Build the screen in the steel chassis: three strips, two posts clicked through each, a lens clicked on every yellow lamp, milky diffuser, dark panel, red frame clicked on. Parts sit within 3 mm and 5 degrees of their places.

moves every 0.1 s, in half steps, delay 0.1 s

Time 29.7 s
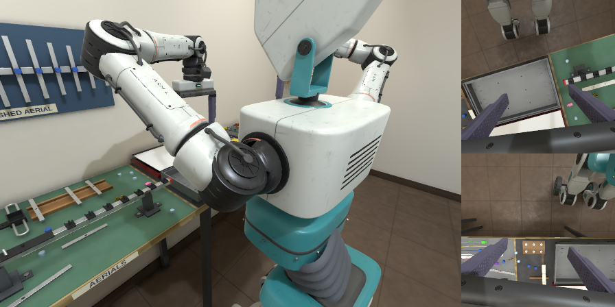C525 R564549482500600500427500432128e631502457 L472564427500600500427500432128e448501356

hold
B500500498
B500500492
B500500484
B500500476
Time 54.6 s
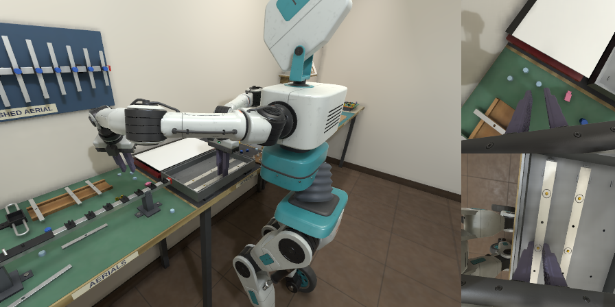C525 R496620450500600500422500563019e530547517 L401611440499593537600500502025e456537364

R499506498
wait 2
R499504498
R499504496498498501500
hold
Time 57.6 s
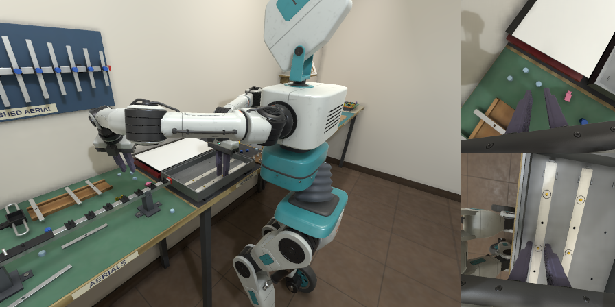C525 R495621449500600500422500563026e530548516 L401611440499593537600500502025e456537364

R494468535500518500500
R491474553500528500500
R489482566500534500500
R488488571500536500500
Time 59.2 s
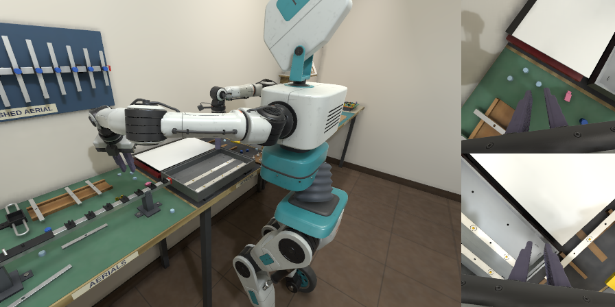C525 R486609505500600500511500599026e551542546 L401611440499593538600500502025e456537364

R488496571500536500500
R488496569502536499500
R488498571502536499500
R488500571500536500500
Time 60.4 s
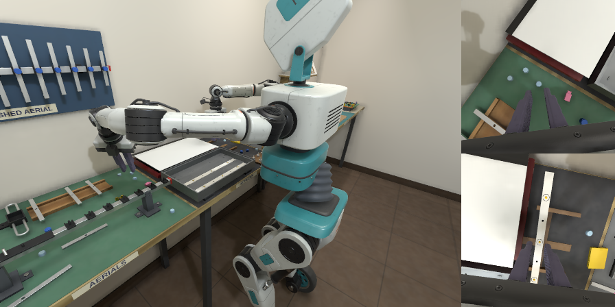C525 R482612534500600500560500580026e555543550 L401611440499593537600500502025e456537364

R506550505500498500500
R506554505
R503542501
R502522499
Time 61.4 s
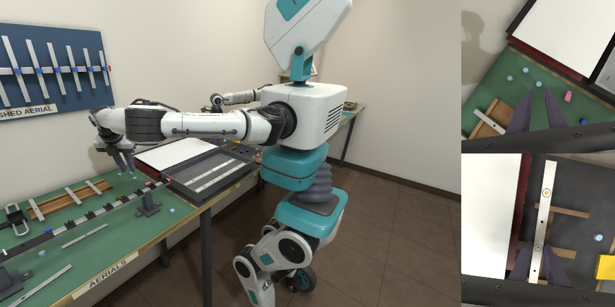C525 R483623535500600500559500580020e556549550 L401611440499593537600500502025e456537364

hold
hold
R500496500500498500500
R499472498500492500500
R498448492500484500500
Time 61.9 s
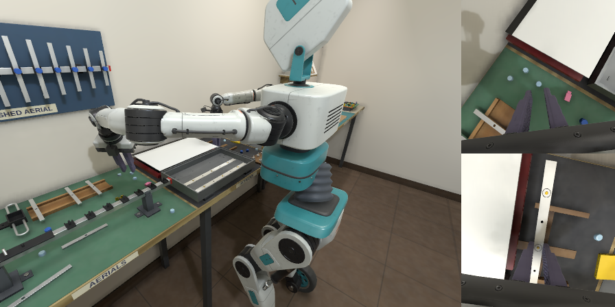C525 R483622535500600500558500581019e556548551 L401611440499593537600500502025e456537364

R495438476500474500500
R490440455500468500500
R489450436500464500500
R486462427499464498500
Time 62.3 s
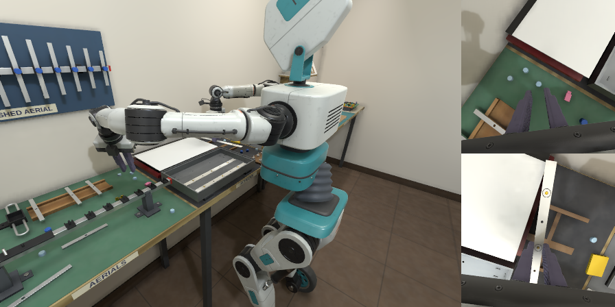C525 R482611530500600500544500590019e554543549 L401611440499593537600500502025e456537364

R485470423499464498500
R485470423500464500500
R486468423498464501500
R486468423498464501500
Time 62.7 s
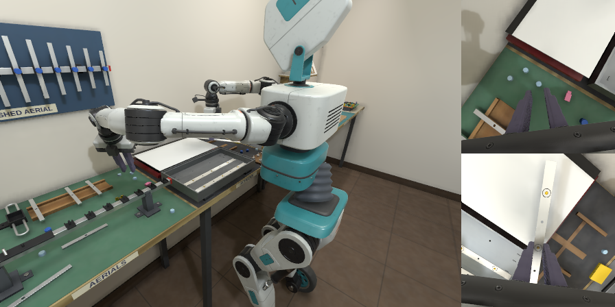C525 R478602511500600500513500599019e545538541 L400611440499593537600500502025e456537364

R485470423500464500500
R485470423500464500500
R485468423498464501500
R485468425498466501500
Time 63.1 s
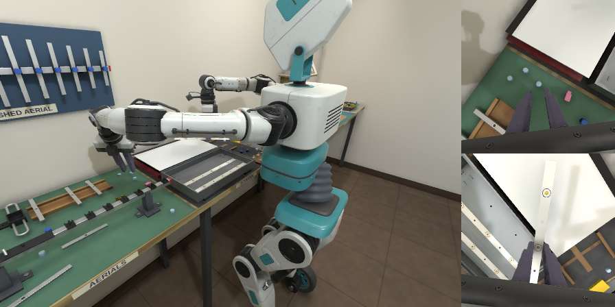C525 R475596496500600500489500599019e540535533 L400611440499593537600500502025e456537364

R485470425500466500500
R485474425501464502500
R488500433501464502500
R490532447500464500500
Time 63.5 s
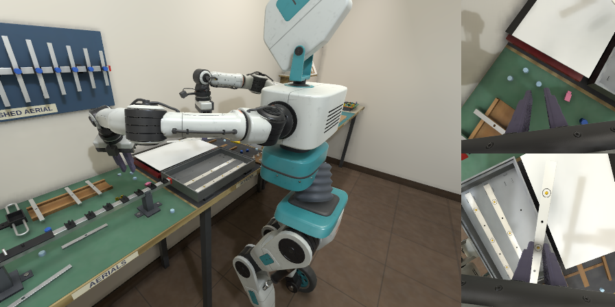C525 R472589479500600500463500593019e533532521 L400611440499593537600500502025e456537364

R492560467498464501500
R495576483498464501500
R500582494500464500500
R499582496500466500500
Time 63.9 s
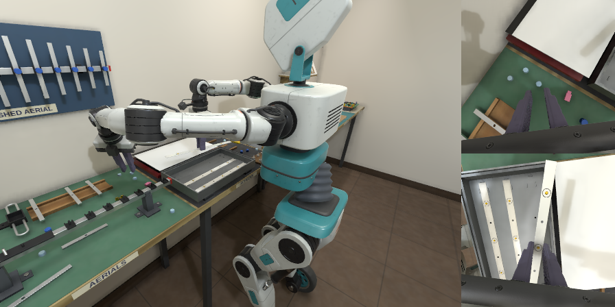C525 R470603471500600500436500577019e530540516 L401611440499593537600500502025e456537364

R499574498498472501500
R500558500501480502500
R500532500501490502500
R500510500
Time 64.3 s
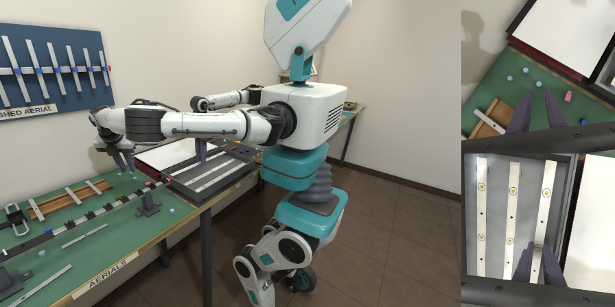C525 R470617470500600500423500564019e530546516 L400611440499593537600500502025e456537364

hold
hold
R501504502
R501510502
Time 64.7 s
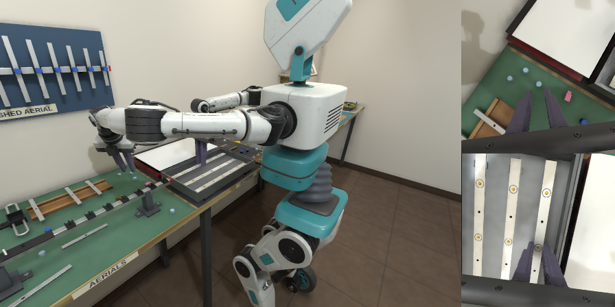C525 R470618470500600500422500563019e530547516 L401611440499593537600500502025e456537364

R501512502
R500508500
R500506500
R500506500
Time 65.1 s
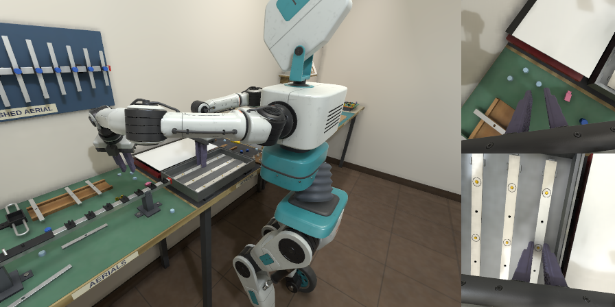C525 R470620471500600500422500563019e530548516 L401611440499593537600500502025e456537364

hold
hold
R498504501498502501500
R496504501
hold
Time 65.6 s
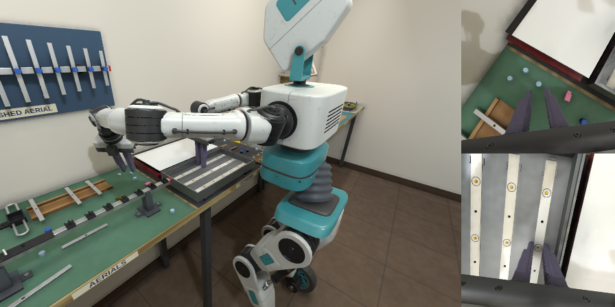C525 R470621471500600500422500563019e530548516 L401611440499593537600500502025e456537364

hold
hold
hold
hold
hold
hold
hold
R497504499
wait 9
R499504496
R501502496500502500500
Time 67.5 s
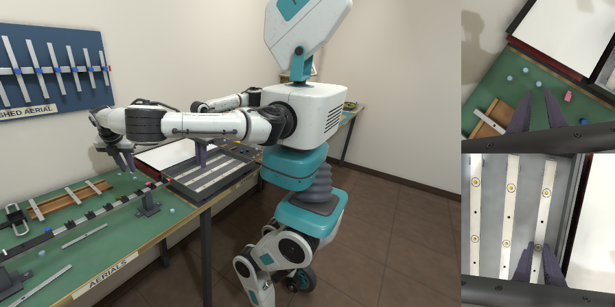C525 R470621471500600500422500563019e530548516 L401611440499593537600500502025e456537364

hold
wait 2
R499502498500502500510
R499502498500502500505
hold
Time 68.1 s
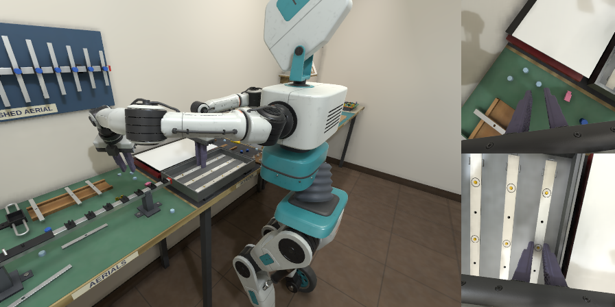C525 R470621471500600500423500563019e530548516 L401611440499593537600500502025e456537364

hold
hold
hold
hold
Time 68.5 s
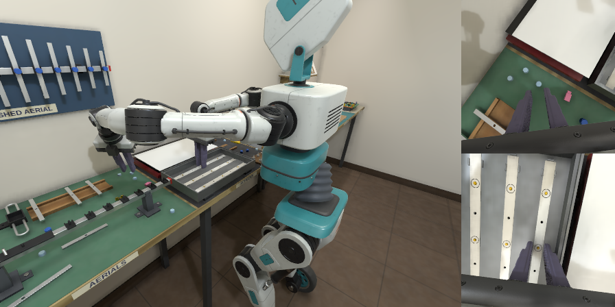C525 R470621470500600500423500564024e530548516 L401611440499593537600500502025e456537364

R502500499
R502496499
R503488501500498500500
R508468506498494501500
R520452511498486501500
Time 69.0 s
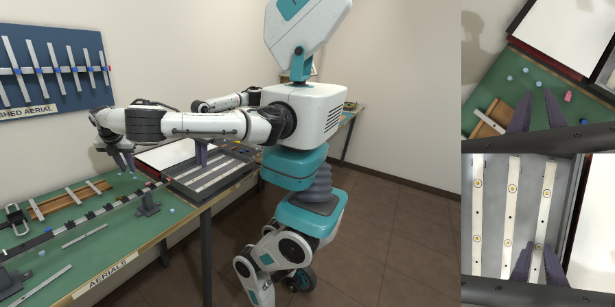C525 R471618471500600500422500562024e530547517 L400611440499593538600500502025e456537364

R547454523496476501500
R571466534495468504500
R582478542494464502500
R587486544494462502500
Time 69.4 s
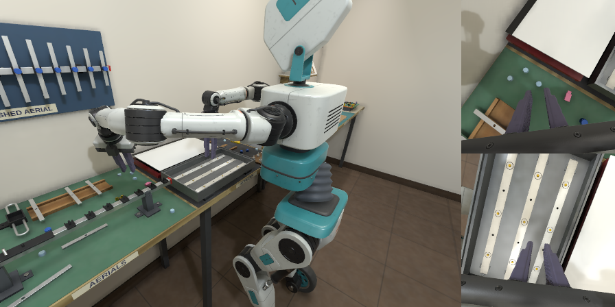C525 R482610476497600497412499547024e536543529 L401611440499593538600500502025e456537364

R589494544494464500500
R591498543494464500500
R589500544496464499500
R589502544495462497500
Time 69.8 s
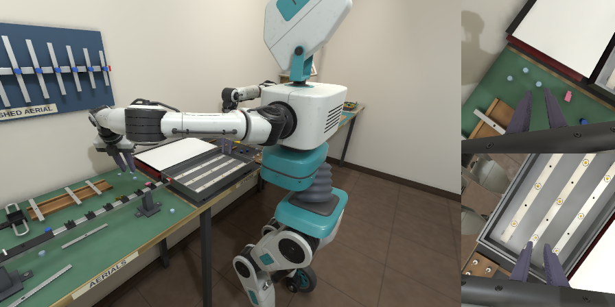C525 R504608487497600492402499517024e555544550 L401611440499593538600500502025e456537364

R591502543493462498500
R591500543493464498500
R591500543495464497500
R591502543494462495500
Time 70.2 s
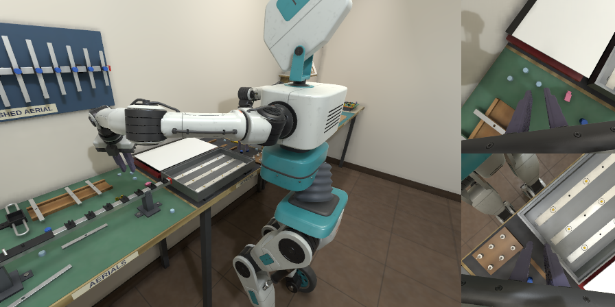C525 R521608495500599487400499493024e569546558 L401611440499593538600500502025e456537364

R591504543494462495500
R591504543494464495500
R591506543494464495500
R586512540494466495500e597500508
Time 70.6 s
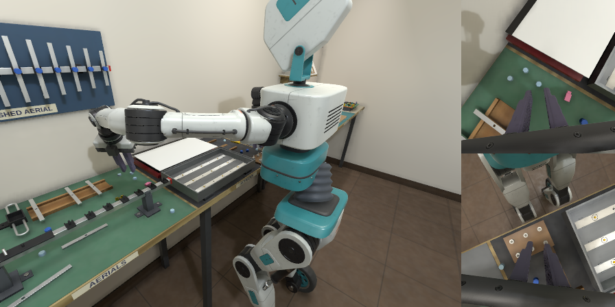C525 R541609505506598484406500465024e591548565 L401611440499593538600500502025e456537364

R568522529495472497500
R545528517497482497500
R521520508499490498500
R505506503
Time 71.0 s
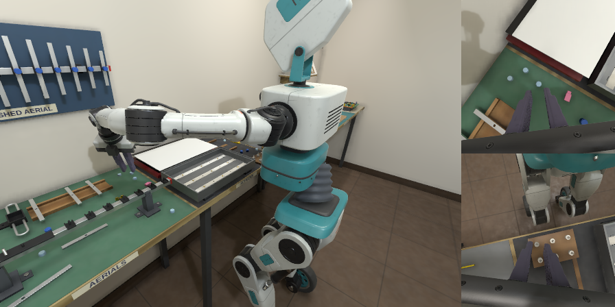C525 R554614510510598482414499448024e609549565 L401611440499593538600500502025e456537364

R500500500
hold
R500502500
R501518497
R502534493
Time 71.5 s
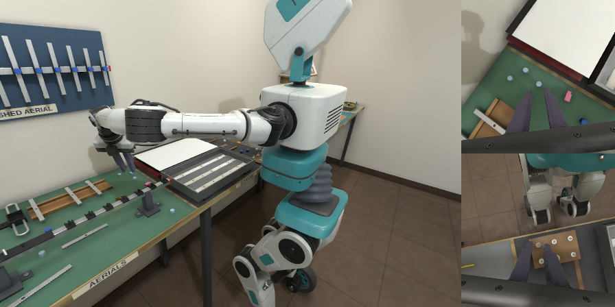C525 R554616510510598482414500448024e609550565 L401611440499593537600500502025e456537364

R502538493
R501532497
R500518500
hold
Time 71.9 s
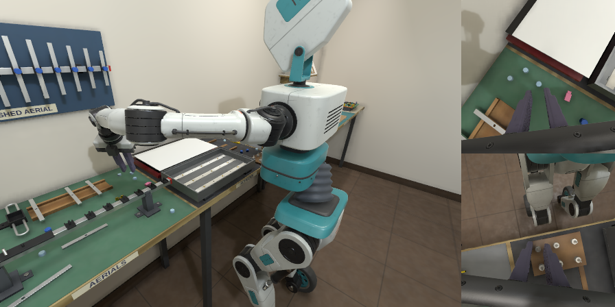C525 R555622509511598482414500448024e609553565 L401611440499593537600500502025e456537364

hold
R500500500502500499476
hold
hold
hold
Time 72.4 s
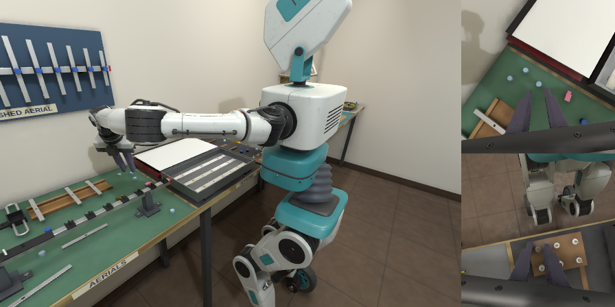C525 R555622509511598483414500448024e608553565 L401611440499593537600500502025e456537364

hold
hold
R498494501
R494472502498504501500
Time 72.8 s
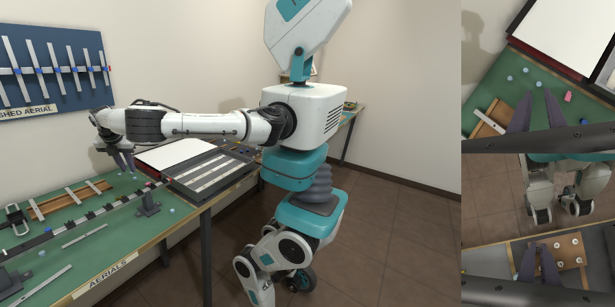C525 R555622509511598483414500448010e608553565 L401611440499593537600500502025e456537364

R485450500500510500500
R463440488499518498500
R437442473499524498500
R419458462500526500500e409476497
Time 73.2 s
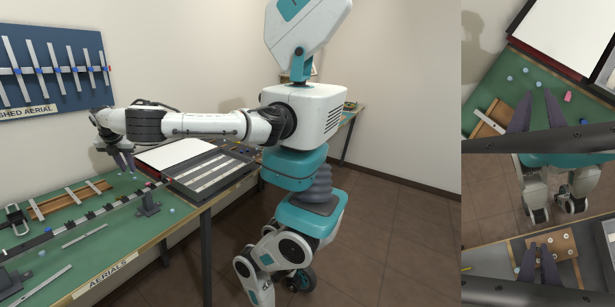C525 R551613508509598482411500455010e604550566 L401611440499593537600501502025e456537364

R411476454500528500500
R407490451500528500500
R407498449499528503500
R408504447499528503500
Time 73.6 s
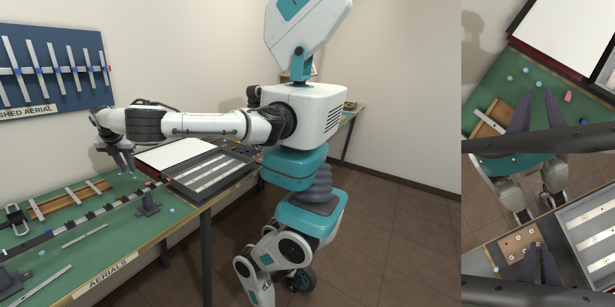C525 R529606498506598480403502477010e577546562 L400611440499593537600500502025e456537364

R408508447501530502500
R409508449501530502500
R407508449499528504500
R407508449499528504500
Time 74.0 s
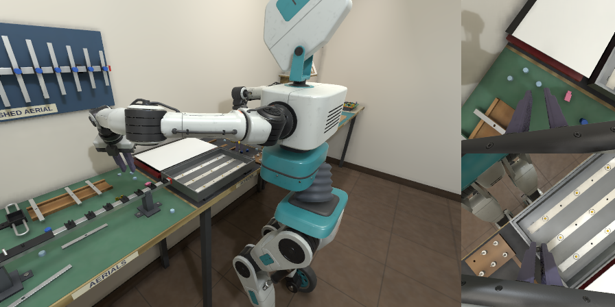C525 R509608486502598479400501499010e558547552 L400611440499593537600500502025e456537364

R407508449501528502500
R407508449501528502500
R407508451501528502500
R409508451499528503500
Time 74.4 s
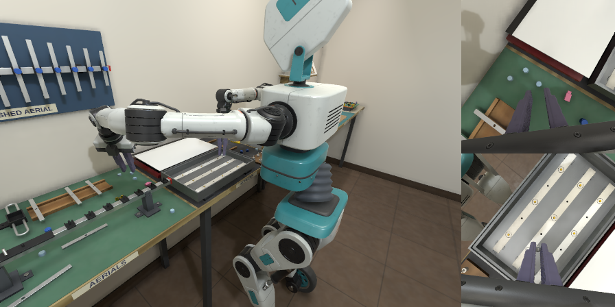C525 R491609476498598480402501517010e546547542 L400611440499593537600500502025e456537364

R407510451499528504500
R407516451501528504500
R414520453501528502500
R434528464501522502500
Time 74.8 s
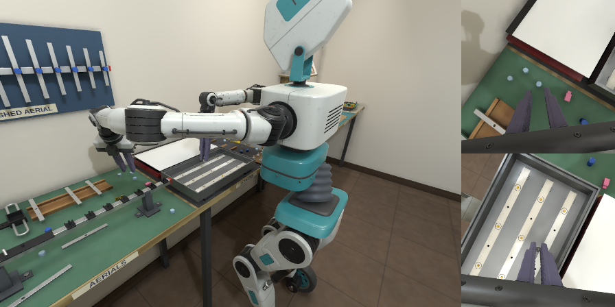C525 R471611465493598481407501538010e534547525 L401611440499593537600501502025e456537364

R457532478501514504500
R479522492
hold
hold
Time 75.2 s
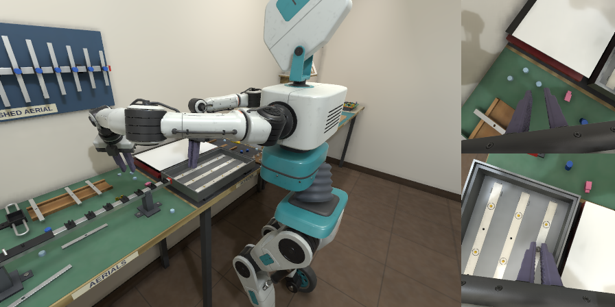C525 R461617459490598482412500548010e529550514 L401611440499593537600500502025e456537364

hold
hold
R500500500
R500504500
R499510498
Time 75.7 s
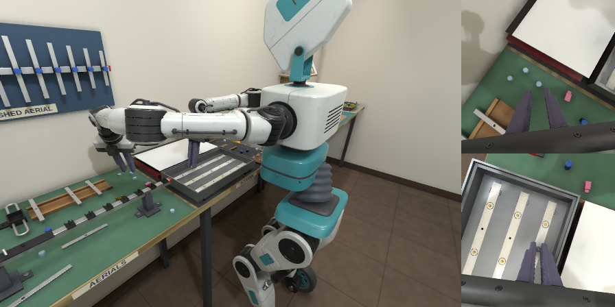C525 R461617459490598482412500548010e529550515 L401611440499593537600500502025e456537364

R497516499
R498516501
R501518502
R501524502
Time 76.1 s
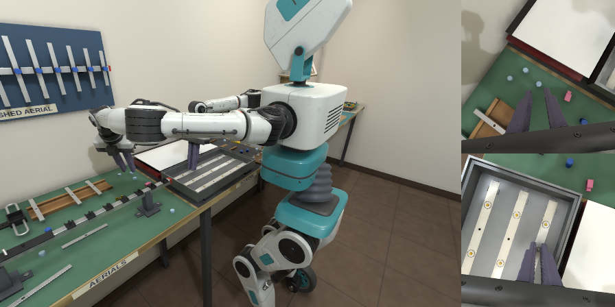C525 R461619459490598482412499548010e529551514 L401611440499593537600501502025e456537364

R501528502
R501528502
R500522500
R500514500
R500506500
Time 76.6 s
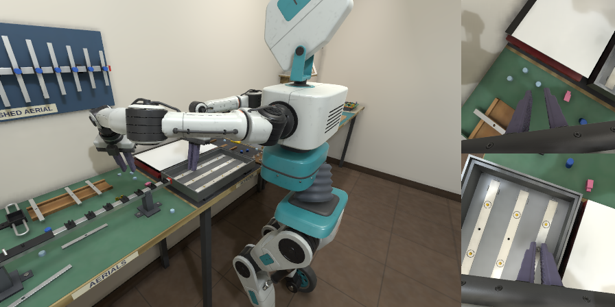C525 R461619459489598482412499548010e529551514 L401611440499593537600501502025e456537364

R500500500
R500496500
hold
hold
R500498500500502500514
